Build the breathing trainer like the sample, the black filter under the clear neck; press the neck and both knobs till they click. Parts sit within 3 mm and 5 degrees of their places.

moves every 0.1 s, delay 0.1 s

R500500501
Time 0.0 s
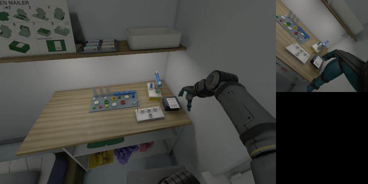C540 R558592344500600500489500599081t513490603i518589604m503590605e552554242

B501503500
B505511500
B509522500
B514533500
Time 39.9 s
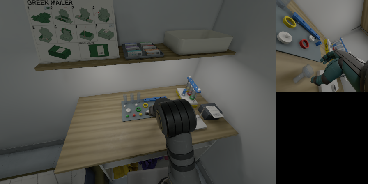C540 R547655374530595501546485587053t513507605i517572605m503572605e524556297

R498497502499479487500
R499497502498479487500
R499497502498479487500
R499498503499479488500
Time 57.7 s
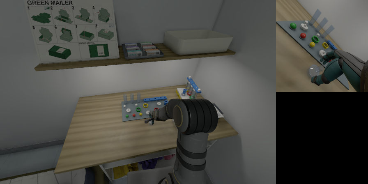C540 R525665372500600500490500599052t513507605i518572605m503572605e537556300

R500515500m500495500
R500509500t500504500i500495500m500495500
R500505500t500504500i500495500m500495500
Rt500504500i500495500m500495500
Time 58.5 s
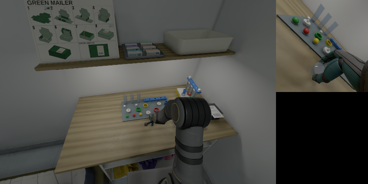C540 R525670372500600500490500599037t513512605i518562606m503561606e537558303

Rt503533490i499484495m501493497
R500494500t503533489i499481494m501490496
R500484500t503533489i499478493m501487496
R500469500t503532489
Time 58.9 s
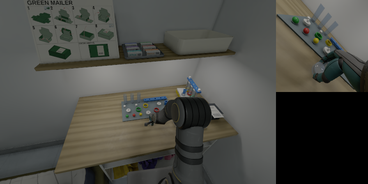C540 R525670372500600500490500599033t513516604i518561605m503562605e537557302

R500454500
R502441501500501500500
R504433501500504500500
R511432502500507500500
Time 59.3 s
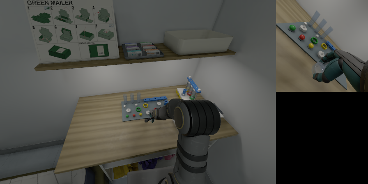C540 R525655372500600501490499600033t513516604i518561605m503562605e535551290

R522435503500510500500
R538445505499513500500
R553458506499514500500
R563471506499515500500
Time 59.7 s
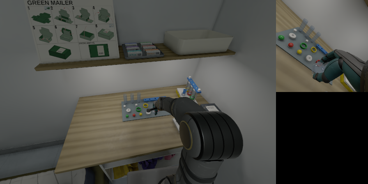C540 R530638375500600501499499600033t513516604i518561605m503562605e535549283

R568481504500516500500
R571486501500516500500
R572488498500517499500
R572489494500517499500
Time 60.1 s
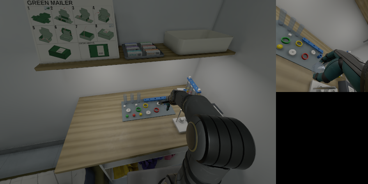C540 R553628374500600500518500598033t513516604i518561605m503562605e538548279

R571489490500517499500
R571490486500516500500
R570492483500516500500
R567501481500515500500
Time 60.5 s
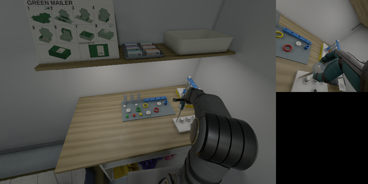C540 R573625371500600500534500594033t513516604i518561605m503562605e539548279

R561516479500514500500
R549534482500513500500
R533551487500512499500
R518561493500510499500
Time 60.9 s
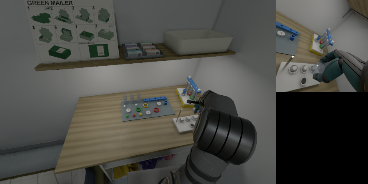C540 R593629365499600500549500587033t513516604i518561605m503562605e543549283

R508565496
R503559498
R501548499
R499535500
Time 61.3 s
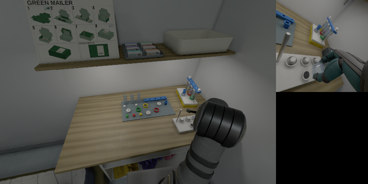C540 R598650363500600500556500583033t513516604i518561605m503562605e550554293

R499523501
R499514501
R500509500
R500505500
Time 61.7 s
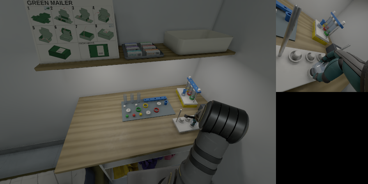C540 R598658363500600500556500583033t513516604i518561605m503562605e554556295

R500504500
hold
hold
hold
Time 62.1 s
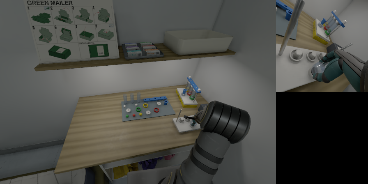C540 R598659363500600500556500583033t513516604i518561605m503562605e555556295

R500500501
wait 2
R500502500
R499503500
R499504499
R498505499
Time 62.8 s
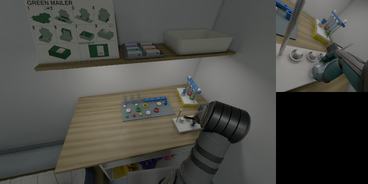C540 R598660363500600500556500583033t513516604i518561605m503562605e555557295

R499506499
R499508500
R500510500
R500513501
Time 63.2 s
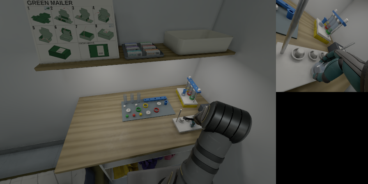C540 R597662363500600500556500583033t513516604i518561605m503562605e556557295

R500513501
R500511501
R500508501
R500510500
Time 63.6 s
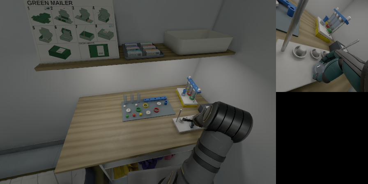C540 R597665363501600501556499583033t513516605i518560605m503561605e559559296

R500512500
R500513500
hold
hold
